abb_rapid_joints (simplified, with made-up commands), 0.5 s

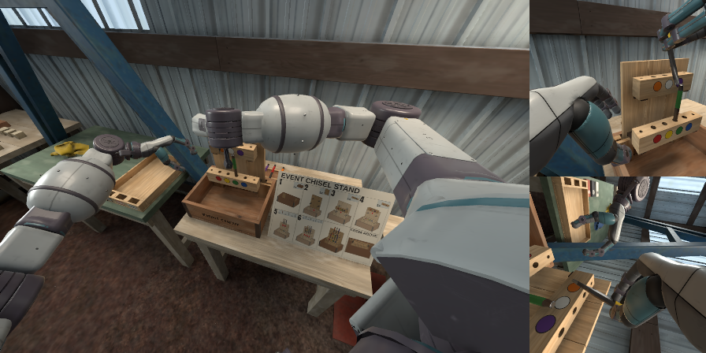R joints 87 53 -79 127 14 -81 9, 708 -218 419, 64 -64 -43, 72 70 4, 8, tips 22 44 153, 30 72 155, 6 72 155. L joints 73 19 -56 59 114 -60 -34, 809 -77 258, -30 -56 -77, -53 77 -36, 69, tips 21 -13 153, 30 -102 154, 6 -103 154. Torso joints 550. Base. Head -32 44. Camera 122 -44 734, 61 -38 -69, -53 -85 0
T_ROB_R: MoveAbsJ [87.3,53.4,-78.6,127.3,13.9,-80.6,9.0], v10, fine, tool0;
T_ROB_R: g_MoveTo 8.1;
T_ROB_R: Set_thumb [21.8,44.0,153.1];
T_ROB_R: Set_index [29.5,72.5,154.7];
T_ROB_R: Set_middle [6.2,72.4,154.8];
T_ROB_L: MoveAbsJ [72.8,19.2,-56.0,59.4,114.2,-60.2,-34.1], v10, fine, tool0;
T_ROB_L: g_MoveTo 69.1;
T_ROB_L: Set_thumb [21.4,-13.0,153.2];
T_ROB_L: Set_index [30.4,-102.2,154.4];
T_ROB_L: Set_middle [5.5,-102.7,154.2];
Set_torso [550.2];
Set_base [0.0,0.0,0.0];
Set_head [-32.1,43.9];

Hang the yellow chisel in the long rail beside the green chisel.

T_ROB_R: MoveAbsJ [79.8,42.8,-94.0,123.0,-19.2,-98.1,8.4], v300, fine, tool0;
T_ROB_R: g_MoveTo 0.0;
T_ROB_R: Set_thumb [21.8,51.1,151.1];
T_ROB_R: Set_index [29.4,68.1,153.4];
T_ROB_R: Set_middle [6.5,68.4,152.7];
T_ROB_L: MoveAbsJ [72.7,19.2,-56.1,59.3,114.2,-60.1,-34.1], v10, fine, tool0;
T_ROB_L: g_MoveTo 69.2;
T_ROB_L: Set_thumb [21.2,-12.7,153.2];
T_ROB_L: Set_index [30.3,-102.3,154.4];
T_ROB_L: Set_middle [5.6,-103.3,154.3];
Set_base [-0.1,0.0,0.0];
